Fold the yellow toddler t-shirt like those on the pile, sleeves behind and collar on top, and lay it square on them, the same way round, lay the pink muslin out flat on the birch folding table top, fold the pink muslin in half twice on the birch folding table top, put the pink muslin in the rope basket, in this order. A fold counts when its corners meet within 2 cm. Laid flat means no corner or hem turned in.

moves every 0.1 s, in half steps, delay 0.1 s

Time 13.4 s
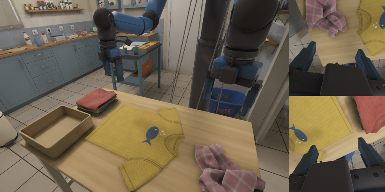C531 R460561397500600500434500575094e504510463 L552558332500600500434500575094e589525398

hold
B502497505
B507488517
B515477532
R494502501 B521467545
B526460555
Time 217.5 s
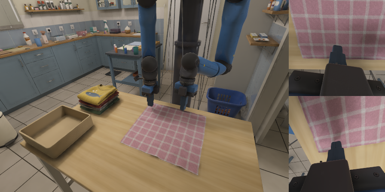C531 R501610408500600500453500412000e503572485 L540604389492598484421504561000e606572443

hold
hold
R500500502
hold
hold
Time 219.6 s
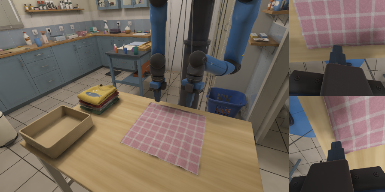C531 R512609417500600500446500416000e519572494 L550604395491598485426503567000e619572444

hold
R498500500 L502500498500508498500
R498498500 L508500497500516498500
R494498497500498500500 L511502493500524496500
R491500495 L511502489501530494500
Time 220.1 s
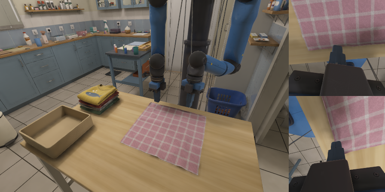C531 R511610417500600500446500416000e519572494 L550604395491599486430504571000e619572444

R489500495500498500500 L512502487503532494500
R488500497 L511504489503532494500
R490500497500498500500 L513506489501532494500
R492500497 L513506489501534494500
R492500497500498500500 L513506489501534494500
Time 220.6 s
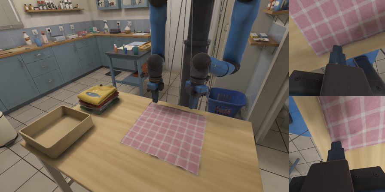C531 R508610416500600500448500415000e519572492 L553605391492599490454506589000e618572444

R492502497 L511506489501532494500
R492502497500498502500 L511506489501532494500
R492500497 L511506489501534494500
R492500497500498500500 L514506487501534494500
R492502497 L514506487503532494500
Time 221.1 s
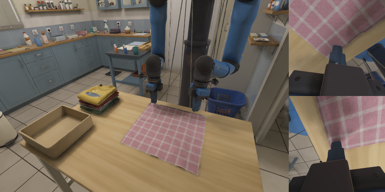C531 R506610415500600500450500414000e519572491 L556607388495600493486506599000e617572443

R492502497500498500500 L512506487502532496500
R492502497500496500500 L512506487502534496500
R492504499 L514508486502534496500
R494506499500498500500 L514510486502532496500
R494508499500498500500 L512510487502532496500
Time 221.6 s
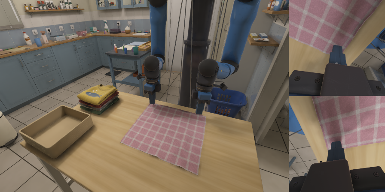C531 R504611414500600500452500412000e519572490 L560609385498600497518504598000e615572442

R494508499500498500500 L511512489502532496500
R496512500 L509516491502530498500
R498516498500498500500 L507520495502524498500
R500518500 L506520499502514498500
R500518500 L504520498
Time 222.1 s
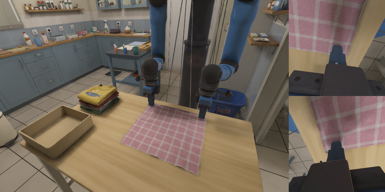C531 R502614414500600500453500412000e519572490 L563614382500600500545500589000e614572441

hold
L500504500
R500502500
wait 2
R500502502 L502502500
R498502504 L504502500
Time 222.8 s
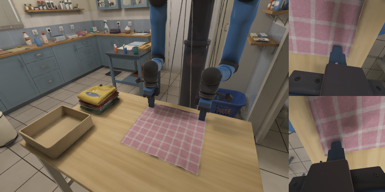C531 R502616414500600500453500412000e519572491 L563616382500600500547500588000e615572441

R497502506 L506502501
R497502506 L506502501
hold
L502502500
L502502500
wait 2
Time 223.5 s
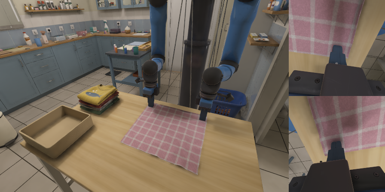C531 R502616415500600500453500412000e519572491 L564616382500600500547500588000e615572442

R501502506 L505502507
R505502513 L509502513
R510502519 L512502521
R513502526 L513502528
R515502528500500500500 L515502530
R515502526 L515502528
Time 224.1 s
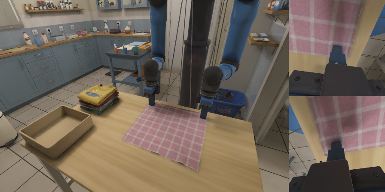C531 R504616419500600500453500412000e520572495 L566616386500600500547500588000e618572445

R515502526 L515502528
R513502528 L515502530
R513502528 L515502530
R515502526 L515502528
R512502521 L511502523
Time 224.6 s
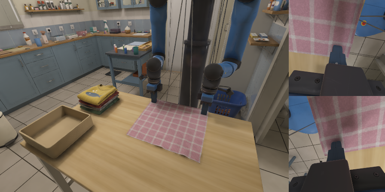C531 R507616426500600500453500412000e521571503 L570616393500600500547500588000e624571451

R508502515 L508502517
L505502509
R502500502 L502500502
R500490502 L502490502
R500480502498500500500 L502480502
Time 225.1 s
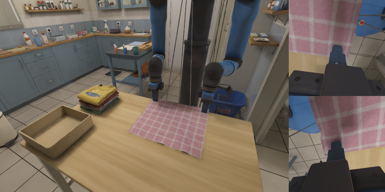C531 R509616429500600500453500412000e521570507 L572616397500600500547500588000e627570454

R502472502492500503500 L500472502494500503500
R504470504489500507500 L502470502487500507500
R502480502491500505500 L502482504489500505500
L500494502
hold
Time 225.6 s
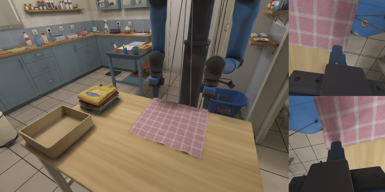C531 R510610430497600494454493412000e521570510 L572610397497600494547507588000e630569456

hold
hold
R502496504496500504540 L504496502496500504540
R503492508489500507540 L505492507489500507540
R507488513483500510540 L507490509483500510540
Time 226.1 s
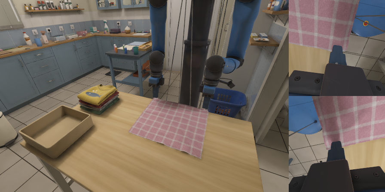C531 R509610430496600492454491412000e521569512 L572610397496600492546509588000e631569457

R506488517477500511540 L509488511477500511540
R506490515474500513540 L509490511474500513540
R505494513474500513526 L509494511474500513528
R505498513474500513500 L509498509474500513500
R505500513474500513500 L507500509476500513500
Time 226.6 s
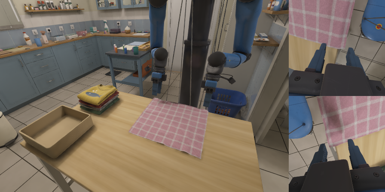C531 R511607433485595472456468416055e518564529 L575607400486595472544532584056e646563465

R507506513476500513500 L507504511476500513500
R505508511477500511500 L507508511476500513500
R503510506481500510500 L505510507479500512500
R504508504485500508500 L504508504485500508500
L500504502
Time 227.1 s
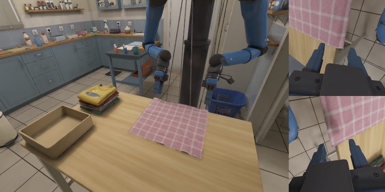C531 R512609436475584452461446426055e503555540 L576609403475584452539554574056e665554462

L500502500498500502500
hold
hold
R498504498500498500489 L498504498500500500489
R497510494 L497510494
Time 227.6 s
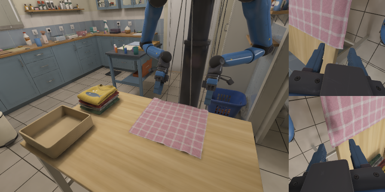C531 R512609437473582450462443427055e499555540 L576609403473582449538558572056e667552459

R495516491 L495516489
R493520489 L493520487
R491522487 L493522487
R491520487 L495520487
R493516489 L495516489
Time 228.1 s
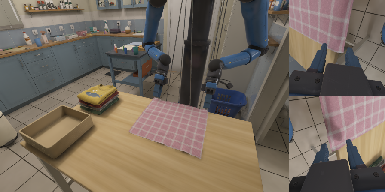C531 R511614434474582449462443427044e504556540 L575614400473582449538558572045e663554462

R497512494 L497512494
R498506496 L498506496
hold
R500500500
hold
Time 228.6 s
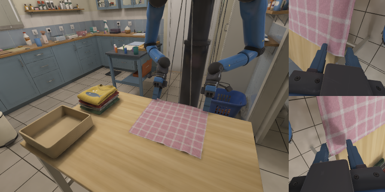C531 R510617432474582449462443427044e507557539 L574617398473582449538558572045e660556464

R500500500500500500497 L500500500500500500497
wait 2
R500498502500500500497 L500498502
hold
R500500500500500500497 L500500500500500500497
hold
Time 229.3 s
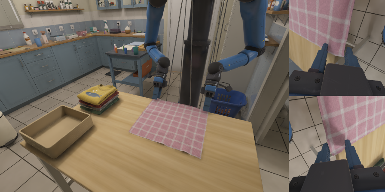C531 R510617432474582449462443427037e507557539 L574617399473582449538558572042e661555464

R500500500500500500497 L500500500500500500497
hold
R500500500500500500497 L500500500500500500497
hold
R500500500500500500497 L500498500500500500497
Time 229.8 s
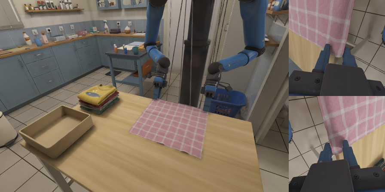C531 R510617432474582449462443427028e507557539 L574617399473582449538558572033e661555464

hold
R500498500500500500497 L500500500500500500497
hold
R500500500500500500497 L500500500500500500497
hold
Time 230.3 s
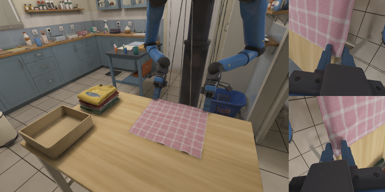C531 R510617432474582449462443427023e507557539 L574617399473582449538558572027e661556464

R500500500500500500497 L500500500500500500497
hold
R500500500500500500497 L500500500500500500497
hold
R500500500500500500497 L500498500500500500497
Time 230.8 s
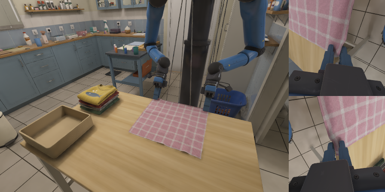C531 R510617432474582449462443427014e507557539 L574617399473582449538558572018e661556464

hold
R500498500500500500497 L500500500500500500497
hold
R500500500 L500500500500500500497
hold
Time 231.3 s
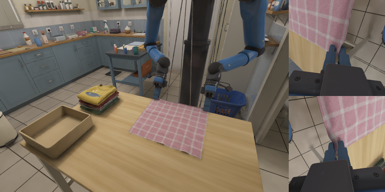C531 R510617432474582449462443427010e507557539 L574617399473582449538558572012e661556464

hold
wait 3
R502498500
L500498500
hold
hold
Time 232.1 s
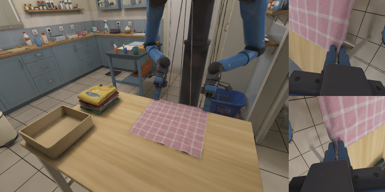C531 R510616432474582449462443427010e507557539 L574616399473582449538558572010e661555464

R500498502 L502498502
hold
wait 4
R500498500
L500498500
hold
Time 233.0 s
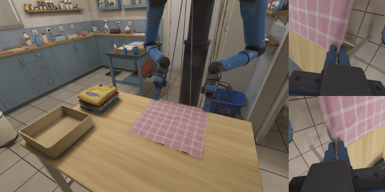C531 R510616433474582449462443427010e507557539 L574616399473582449538558572010e661555464

R502500502
hold
R500498500 L500498502
hold
R500498500
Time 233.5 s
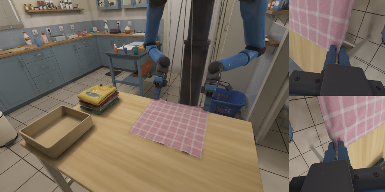C531 R510616433474582449462443427010e506557539 L574616399473582449538558572010e661555464

L502500500
hold
hold
R500498502 L500498502
hold
hold
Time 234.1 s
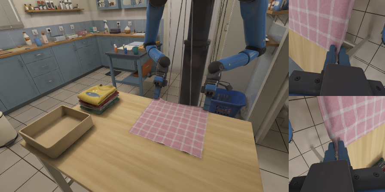C531 R510616433474582449462443427010e506557540 L575616399473582449538558572010e662555463

R502500500
hold
L500498500
R500498500
hold
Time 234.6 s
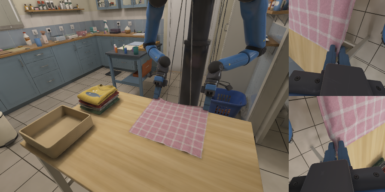C531 R510616433474582449462443427010e506557539 L575615399473582449538558572010e662555463

hold
hold
R500500502500500500495 L502500500500500500495
L502500500500500500495
R500500500 L500500500500500500495
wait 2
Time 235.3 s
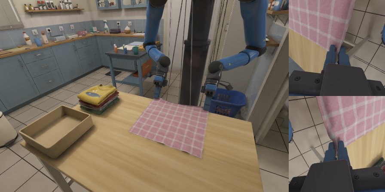C531 R510615433474582449462443427009e506556540 L575616399473582449538558572010e662555463

hold
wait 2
R498490496 L498490498
R495480491 L495480491
R491470487 L494470485
R490462483 L490462483
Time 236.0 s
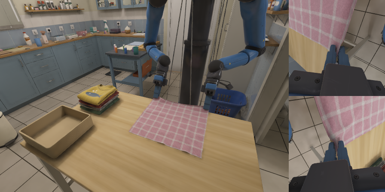C531 R510613432474582449462443427009e507557539 L574614399473582449538557573009e661555464

R488460479 L488460480502500498500
R489462477502502500500 L489462477
R489464477504502498500 L487462474502500498500
R487464474 L487464474502500498500
R485464472502500498500 L487466474504500498500
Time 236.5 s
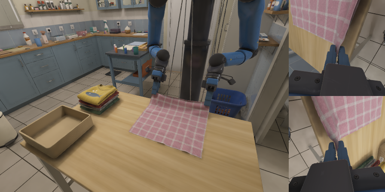C531 R507603427474583451461444427009e514560535 L571603393474583450539556573009e653559467

R487466474504500498500 L487466474504500498500
R487466474506500497500 L485466472504500496500
R485468472506500497500 L485466470506500497500
R484468468506500497500 L483468470506500497500
R484472468506500497500 L483472470507500495500
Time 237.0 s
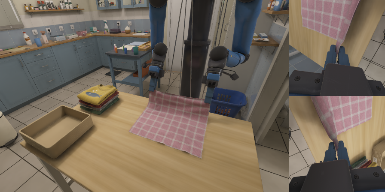C531 R503594419476586454460448424009e520566523 L568594385476585454540552576009e640565463

R484476468509500495500 L484476468509500495500
R484480468509500495500 L484480468509500495500
R482482466509500495500 L482484466509500495500
R482484464511502495500 L482484464511498495500
R482488464513502495500 L480486461513500493500
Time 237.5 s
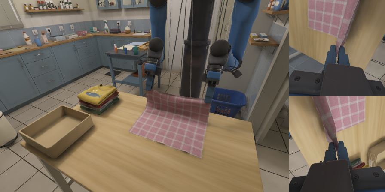C531 R499587410480590461458456421009e521571504 L563587376479590461542544579009e624571451

R480490461513500493500 L480490461513500493500
R480494461513500493500 L480496463511500493500
R480498463513500493500 L482500464511500493500
R482504464513500493500 L482504462513500493500
R482508462511500493500 L482508462513500493500
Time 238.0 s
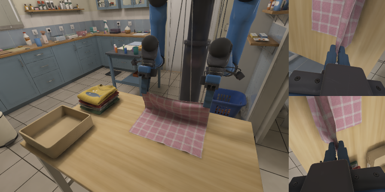C531 R493585400485595472456469416009e517571482 L558586366485595472544532584009e610572435

R480512461511500493500 L482510464513500493500
R482514464513500493500 L480512465513500493500
R484514468515500492500 L482516466513500493500
R484518468515500492500 L484518468513500491500
R484522468513500493500 L484522468515500492500
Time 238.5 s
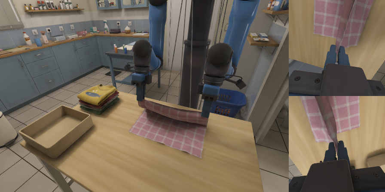C531 R488589390492599485454483413009e512568467 L553589356492598484546518587009e600569421

R483524470513500493500 L484526468515500494500
R485526472515500492500 L485528472515500494500
R487528472515500492500 L487528474515500492500
R487530472515500492500 L487528474515500492500
R487530474515500492500 L487530474515500492500
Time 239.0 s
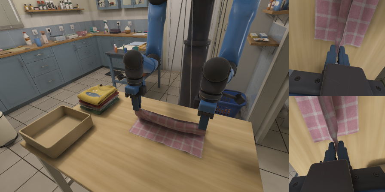C531 R484596381500600499453499411009e507563454 L548596347499600500547501588009e592564410

R487530476515500492500 L489530475515500492500
R489532477517500492500 L489532477515500492500
R490534479517500492500 L490534479517500490500
R490532481515500492500 L490532481517500490500
R492526483513500493500 L492526485513500493500
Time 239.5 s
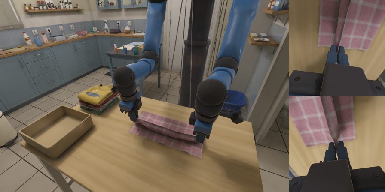C531 R481606374508598516454518413009e502555440 L545606341508598516546482587007e585555397

R495518489509500495500 L495520489508500497500
R498510496
L500500500
R500498502500500500500
hold
